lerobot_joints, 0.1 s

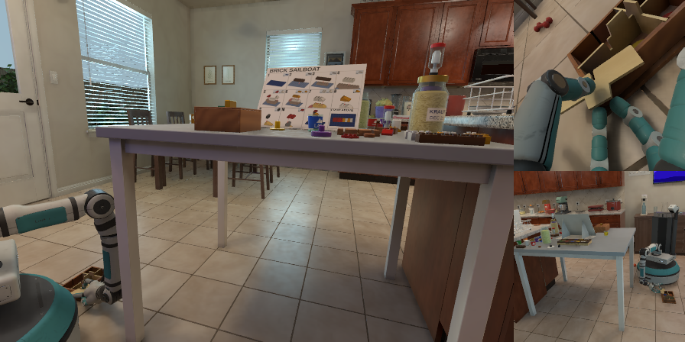R joints -4 79 103 77 70 -1, 373 249 48, -28 89 -35, 10 -33 -94, 25, tips 0 -21 146, 113 -37 129, 12 17 147, -12 17 146, -111 -36 131. Torso joints 42. Base. Camera 200 -1086 888, 67 71 -21, 73 -68 3
{"j1.pos": -3.6, "j2.pos": 78.6, "j3.pos": 102.5, "j4.pos": 76.5, "j5.pos": 69.5, "j6.pos": -1.3, "grip.pos": 16, "thumb_x.pos": 0.0, "thumb_y.pos": -21.1, "thumb_z.pos": 146.3, "index_x.pos": 112.7, "index_y.pos": -36.8, "index_z.pos": 129.2, "middle_x.pos": 12.0, "middle_y.pos": 16.8, "middle_z.pos": 146.7, "ring_x.pos": -11.8, "ring_y.pos": 16.5, "ring_z.pos": 146.5, "little_x.pos": -111.2, "little_y.pos": -35.8, "little_z.pos": 130.8, "t1.pos": 42.4, "forward.pos": 0.0, "left.pos": 0.0, "turn_left.pos": 0.0}

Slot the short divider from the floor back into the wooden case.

{"j1.pos": -3.9, "j2.pos": 78.6, "j3.pos": 102.7, "j4.pos": 76.8, "j5.pos": 69.5, "j6.pos": -1.5, "grip.pos": 16, "thumb_x.pos": 0.0, "thumb_y.pos": -21.2, "thumb_z.pos": 146.3, "index_x.pos": 113.2, "index_y.pos": -37.1, "index_z.pos": 129.3, "middle_x.pos": 11.9, "middle_y.pos": 16.8, "middle_z.pos": 146.6, "ring_x.pos": -12.0, "ring_y.pos": 16.9, "ring_z.pos": 146.7, "little_x.pos": -113.4, "little_y.pos": -36.7, "little_z.pos": 128.5, "t1.pos": 42.4, "forward.pos": 0.0, "left.pos": -0.1, "turn_left.pos": 0.0}
